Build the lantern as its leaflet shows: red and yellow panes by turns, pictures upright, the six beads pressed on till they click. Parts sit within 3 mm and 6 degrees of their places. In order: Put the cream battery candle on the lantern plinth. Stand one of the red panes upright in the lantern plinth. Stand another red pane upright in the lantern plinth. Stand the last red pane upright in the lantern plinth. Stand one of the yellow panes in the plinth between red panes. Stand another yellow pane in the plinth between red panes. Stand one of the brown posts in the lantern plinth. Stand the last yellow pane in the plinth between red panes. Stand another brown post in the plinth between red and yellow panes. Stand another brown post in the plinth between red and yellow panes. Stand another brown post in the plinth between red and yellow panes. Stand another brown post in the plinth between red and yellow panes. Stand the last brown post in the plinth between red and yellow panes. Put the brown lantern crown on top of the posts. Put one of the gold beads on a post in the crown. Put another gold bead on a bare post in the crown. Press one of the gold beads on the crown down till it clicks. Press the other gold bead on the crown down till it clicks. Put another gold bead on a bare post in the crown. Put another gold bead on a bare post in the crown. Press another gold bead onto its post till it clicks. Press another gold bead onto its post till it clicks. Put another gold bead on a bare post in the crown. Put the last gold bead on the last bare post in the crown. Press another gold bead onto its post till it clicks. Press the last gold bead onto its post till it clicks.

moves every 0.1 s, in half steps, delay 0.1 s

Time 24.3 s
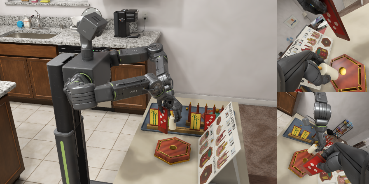C526 R529674552500600500569500573002t513531604i518545605m502544605r492534556l482533550e448629501 L544704579500600501440499580030t514482604i519439605m504439605r492466556l482467550e525641672

L500604460499500496500e499566445
L499584468
L498560477
L498532490499500498500
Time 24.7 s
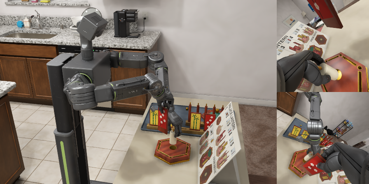C526 R529674552500600500569500573002t513531605i518545605m502544605r492534556l482533550e448629501 L544721572501600502440499580030t514482604i519439605m504439605r492466556l482467550e526652663

L499514496
hold
hold
hold
